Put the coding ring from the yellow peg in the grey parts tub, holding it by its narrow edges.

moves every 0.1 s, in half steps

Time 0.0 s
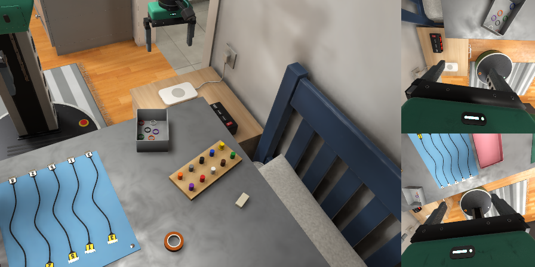C550 R400633375501600499406500467110e306589377 L491657459501600497406500465110e497634554

R495502504 L497502503
L499500498
L508504490
L518512474
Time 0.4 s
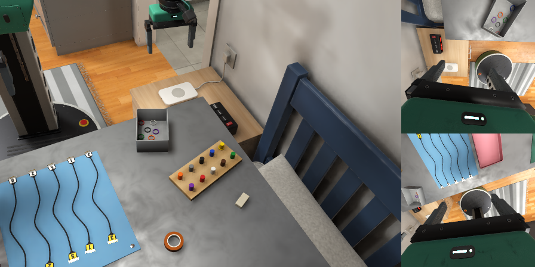C550 R400633375500600500406500467110e305589377 L492658458501600497406500466110e498634553

L530520457500500500460
L542524441500500500460
R496500501 L551526430502500499460
L556526425502500499463
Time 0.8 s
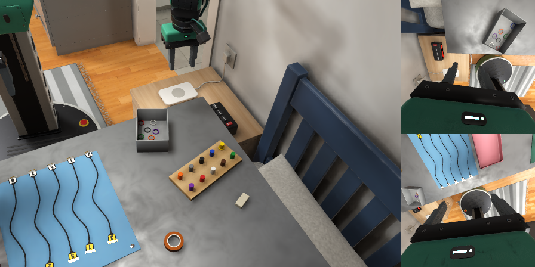C550 R400633375500600500406500467110e305589377 L501663445501600498406500466050e502625544

L555526421e528398382
L555524421500500500500
L560520423
L557528426500500500500e506408362
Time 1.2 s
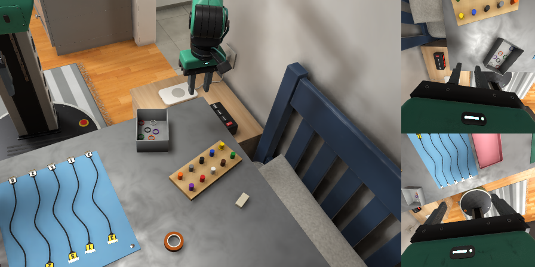C550 R400633375500600500406500467110e305589377 L514669425500600500406500466033e506611527

L554532425e496410350
L553536429499500498500e489426347
L547538437e484446345
L538540450500500500500e481466354
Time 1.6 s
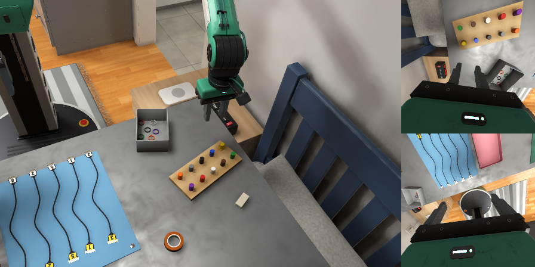C550 R400633375500600500406500467110e305589377 L525678409500600500406500466033e504597506

L531538462e480486367
L522534475e483504386
R499500504 L513526486e486512404
L507516494e486510417
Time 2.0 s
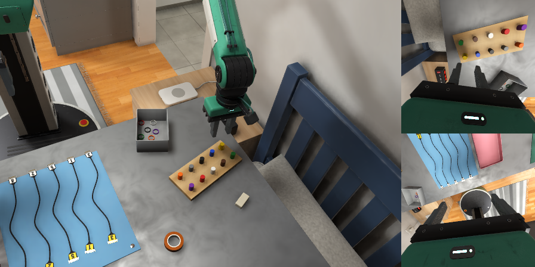C550 R400633375500600500406500467110e305589377 L530685403499600500406500466033e502594493

L502506499e486508425
hold
hold
hold
L500500506
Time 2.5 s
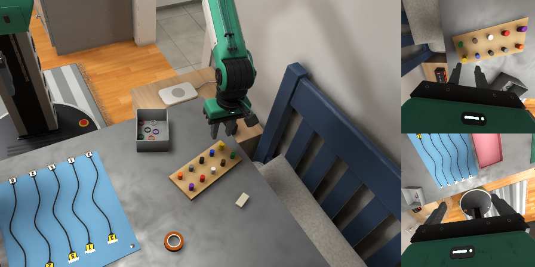C550 R400633375500600500406500467110e305589377 L530685403500600500406500466033e501593491

L504510507
L510522508
L512540507
L510552508e490536418
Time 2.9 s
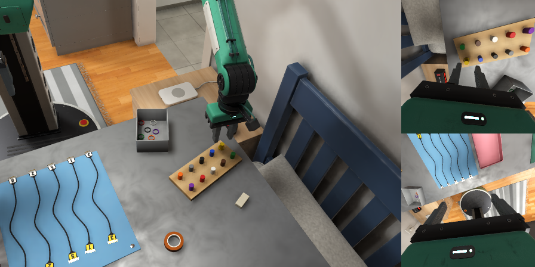C550 R400633375500600500406500467110e305589377 L532691403500600500406500466033e501596489

L505548509e486526417
L500534506501500498500
L499520504
L500512506
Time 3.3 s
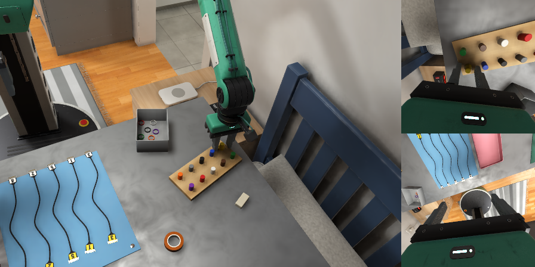C550 R400633375500600500406500467110e305589377 L533700403500600500406500466033e500597484

hold
hold
hold
L498498507500498500481
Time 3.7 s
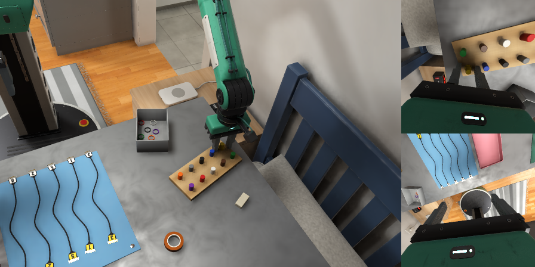C550 R400633375500600500406500467110e305589377 L533700403500600500406500466030e501597484

hold
hold
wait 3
L499488504
L499478504
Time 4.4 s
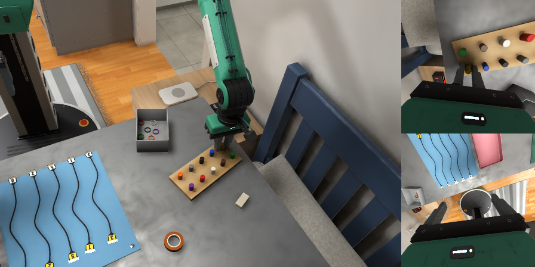C550 R400633375500600500406500467110e305589377 L533700403500600500406500465018e501597484

L499468504
L498462507
L489448507
L477438508
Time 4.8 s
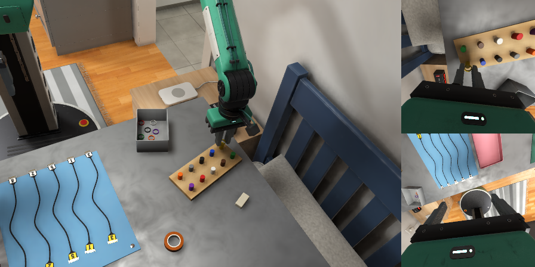C550 R400633375500600500406500467110e305589377 L532692403500600500406500465018e500594487

L445442511
L415456515
L398474520e483472469
R497500503 L391490519e481474462
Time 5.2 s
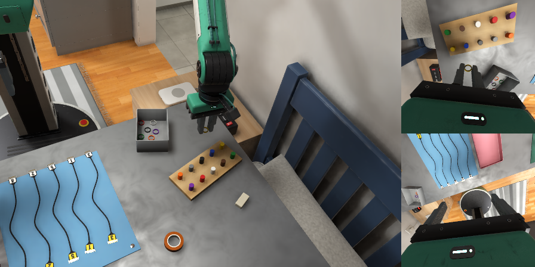C550 R400633375500600500406500467110e305589377 L516683405500600500406500465018e499585494

L389498518
L391502517
L401502517500502500500
L414504517
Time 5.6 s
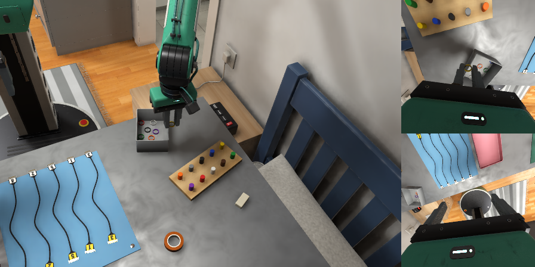C550 R400633375500600500406500467110e305589377 L494684408501600500406501466018e496578494

L433504514
L451504511
L471504506
L485502506
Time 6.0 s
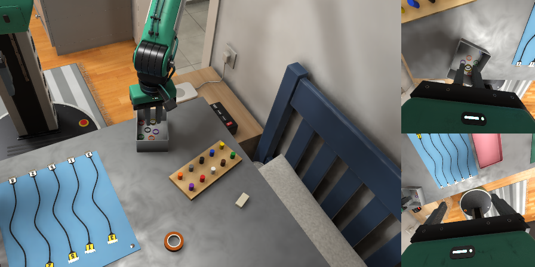C550 R400633375500600500406500467110e305589377 L483685410500600500406500466018e494575492

hold
hold
hold
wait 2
L497498505
